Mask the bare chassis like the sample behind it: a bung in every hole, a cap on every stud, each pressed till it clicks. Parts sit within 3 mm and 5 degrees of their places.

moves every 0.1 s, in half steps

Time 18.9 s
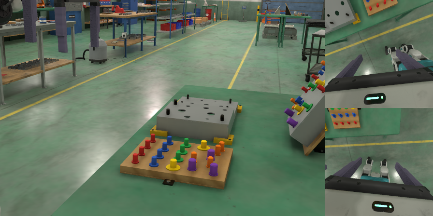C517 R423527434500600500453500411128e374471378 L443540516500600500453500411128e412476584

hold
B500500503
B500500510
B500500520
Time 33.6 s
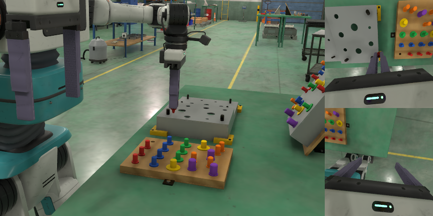C517 R455546397500600500472500404128e399503353 L513581520500600499484499401010e499518592

L555490593502484500500
L557492593500484498500
L557494593500484498500
L555496593502484498500
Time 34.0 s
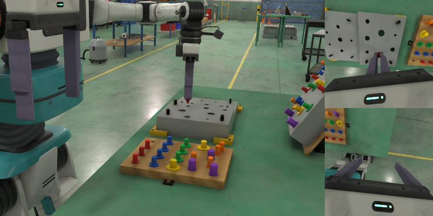C517 R455546397500600500472500404128e399503353 L525579541500600499496499400010e487517605

L555498593502484500500
L557500593502484500500
L557504593502484498500
L555506591500484498500e483490515
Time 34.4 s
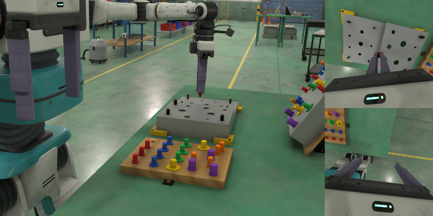C517 R455546397500600500472500404128e399503353 L537580562499600500509500400010e480516610

L555508591500484498500
L557510591502484498500
L555514591502486498500
L549518581502488498500
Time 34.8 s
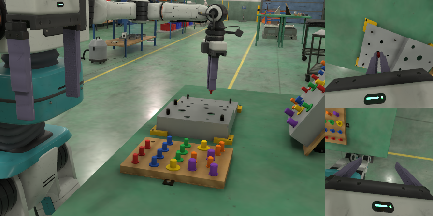C517 R455546397500600500472500404128e399503353 L549582582499600499520500402010e479515611

L541522569502490498500
L531526547
L519524526500498498500
L508514512
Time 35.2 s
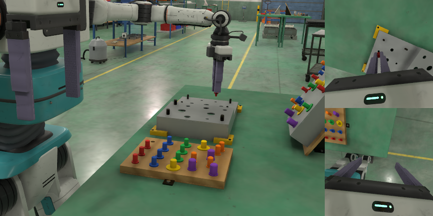C517 R455546397500600500472500404128e399503353 L555587591500600500524500403010e482517609

hold
hold
hold
L500512498
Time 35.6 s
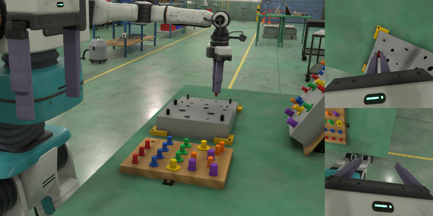C517 R455546397500600500472500404128e399503353 L555588591500600500524500403010e481517609

L500524498
L500528498
L500524500
L500524500
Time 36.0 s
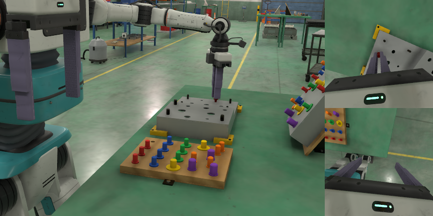C517 R455546397500600500472500404128e399503353 L555593591500600500524500403010e482518609

L500524500
L500528500
L500530500
L500524500
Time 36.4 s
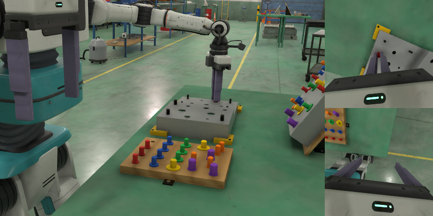C517 R455546397500600500472500404128e399503353 L555595591501600500524500403011e482519609

hold
hold
L500512500
L500504500500500502512
L500502500
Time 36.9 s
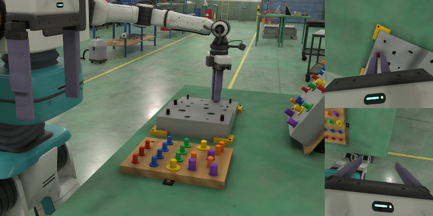C517 R455546397500600500472500404128e399503353 L555595591500600500524500403011e482519609

hold
hold
L500496498
L500478498
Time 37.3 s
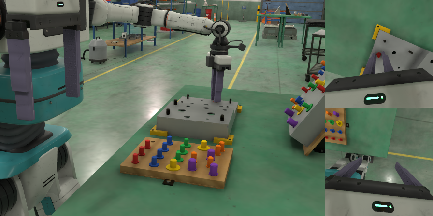C517 R455546397500600500472500404128e399503353 L554595591500600500524500403023e482519609

L499460496
L486448479
L474444456500502500500
L462452433500506500500
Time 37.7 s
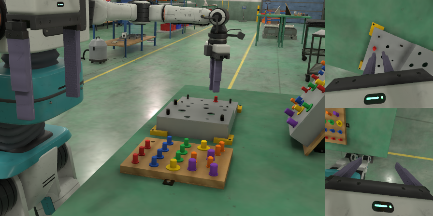C517 R455546397500600500472500404128e399503353 L551583584501600500523500403023e480517610

L453464417500510500500
L447478410500512502500
L445486407500514502500
L446492405500516502500e514494493
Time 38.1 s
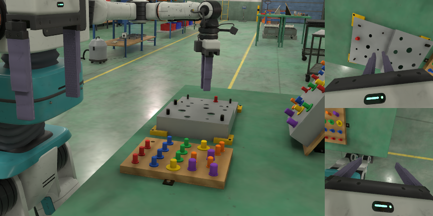C517 R455546397500600500472500404128e399503353 L539579564501600501513501401023e479516611

L446496405500514502500e519494487
L448500404498514502500
L448502406498514502500
L446504405500514502500
